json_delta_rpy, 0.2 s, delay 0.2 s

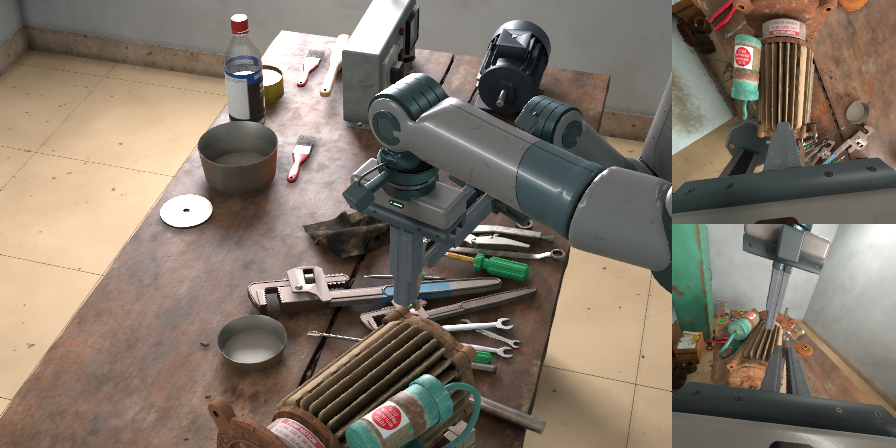R 577 -207 363, 91 27 -30, 32 -94 12, 9. L 645 -141 374, 0 0 -100, 48 -88 0, 0. Camera 1167 724 1284, -35 -70 -62, -89 46 -2

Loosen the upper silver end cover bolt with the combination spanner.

{"right": {"position": {"x": -3.6, "y": 11.4, "z": -5.5}, "rotation": {"roll": -7.8, "pitch": -2.5, "yaw": 0.3}, "grip": 0.00}}
